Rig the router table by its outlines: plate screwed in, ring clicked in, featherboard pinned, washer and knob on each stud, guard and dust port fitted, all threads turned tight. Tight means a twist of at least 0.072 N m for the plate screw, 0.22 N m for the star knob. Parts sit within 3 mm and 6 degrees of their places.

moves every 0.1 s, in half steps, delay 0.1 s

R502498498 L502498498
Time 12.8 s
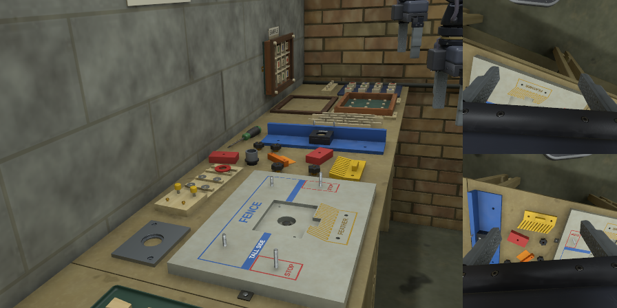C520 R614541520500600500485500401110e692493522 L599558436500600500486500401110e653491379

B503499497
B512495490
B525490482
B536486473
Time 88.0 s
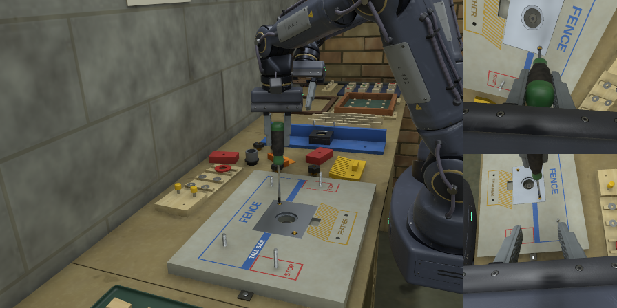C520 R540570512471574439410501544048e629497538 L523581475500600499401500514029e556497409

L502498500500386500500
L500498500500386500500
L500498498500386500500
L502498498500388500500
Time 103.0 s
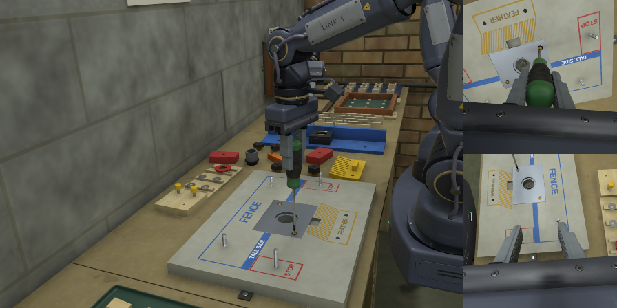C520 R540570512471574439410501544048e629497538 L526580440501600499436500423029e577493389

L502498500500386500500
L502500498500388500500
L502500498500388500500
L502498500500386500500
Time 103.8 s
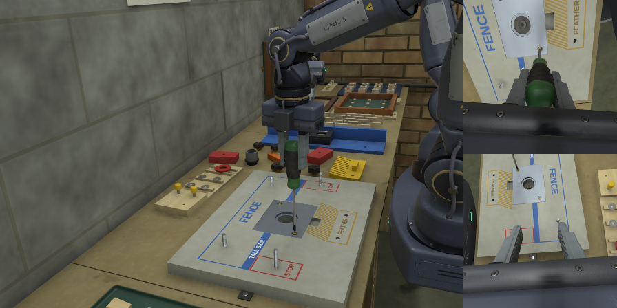C520 R540570512471574439410501544048e629497538 L526580440501600501586500448029e577493388

L502514500500484502500
L502510500500546500500
L502506500500592500500
L502506500500610500500
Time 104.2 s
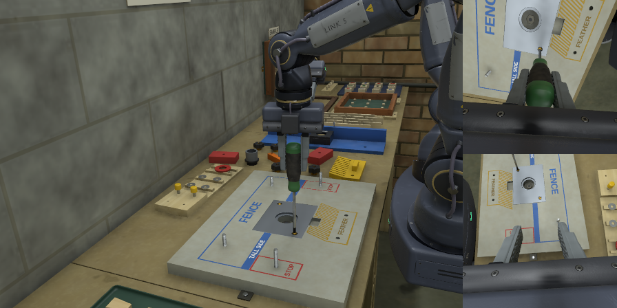C520 R540570512471574439410501544048e629497538 L526582440500600501592500461029e577493389

L502506498500616500500
L502506498502616500500
L502506498500616500500
L502506500500618500500
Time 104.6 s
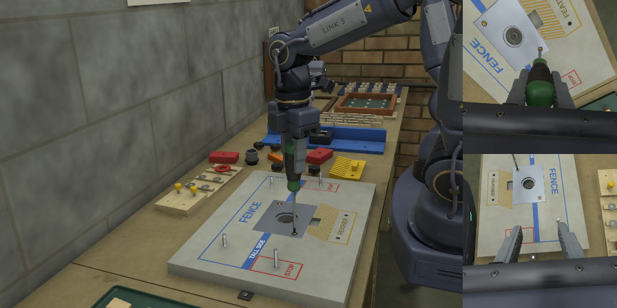C520 R540570512471574439410501544048e629497538 L526582440501600501532500405029e577493389

L502506500500618500500
L502506500500616500500
L502506500500616500500
L502506500500618500500
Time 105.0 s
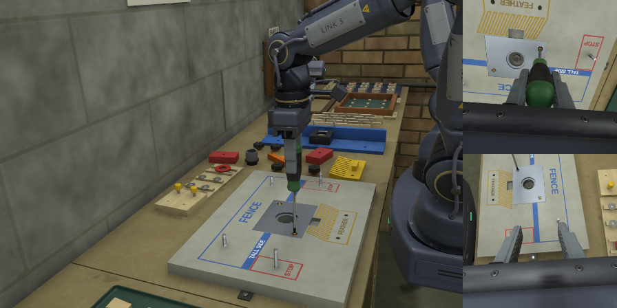C520 R540570512471574439410501544048e629497538 L526582440501600499449500414029e576493389

L502506498502618500500
L502506498502618500500
L502506500500616500500
L502506500500618500500
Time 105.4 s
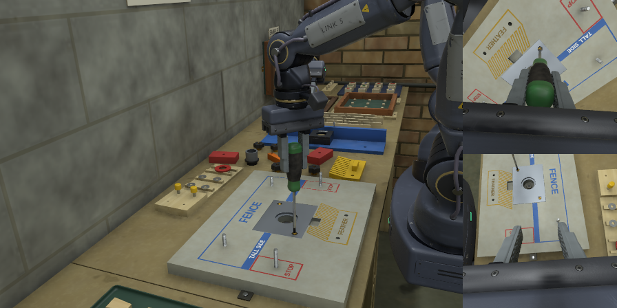C520 R540570512471574439410501544048e629497538 L526582440501600498401500483029e576493389

L502506498502618500500
L502506498502618500500
L502506498502618500500
L502506500502616500500
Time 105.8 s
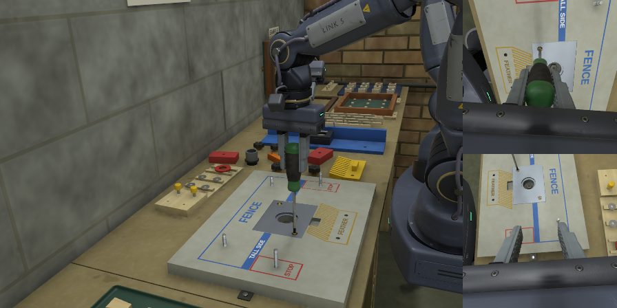C520 R540570512471574439410501544048e629497538 L526582440500600498423501564029e576493389

L504506500500616500500
L504506500502616500500
L502508498502610500500
L502506498502570500500
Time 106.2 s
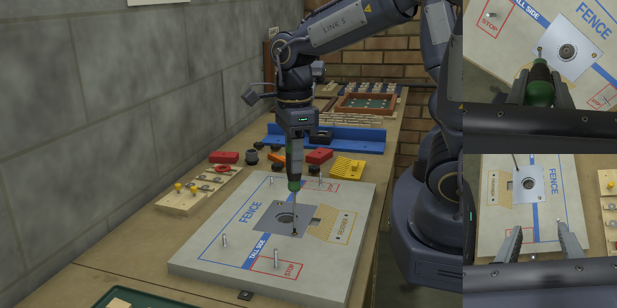C520 R540570512471574439410501544048e629497538 L526582440499600499499501600029e576493388

hold
L502506500500506500500
hold
hold
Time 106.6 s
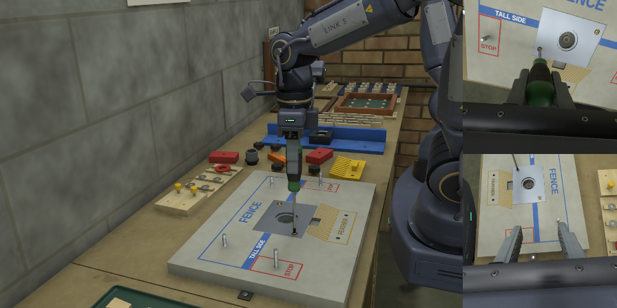C520 R540570512471574439410501544048e629497538 L526582440499600500529501596029e576493388

L504498498
L504490498502492500500
L502488498500454500500
L502492500500412500500
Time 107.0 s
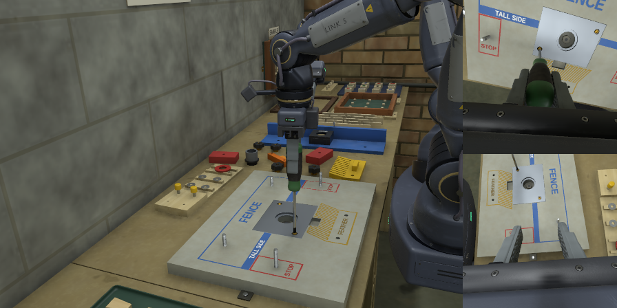C520 R540570512471574439410501544048e629497538 L526581440499600500527500596029e577493387

L502498500500392500500
L502500500500386500500
L502498500500388500500
L502498500500386500500
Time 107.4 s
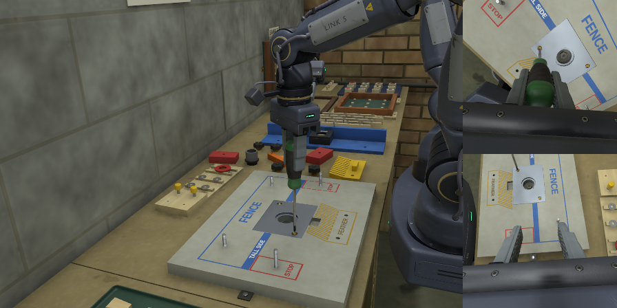C520 R540570512471574439410501544048e629497538 L526581440499600499455500589029e577493388

L502498498498386500500
L502500498498386500500
L502500500500386500500
L502498500500388502500
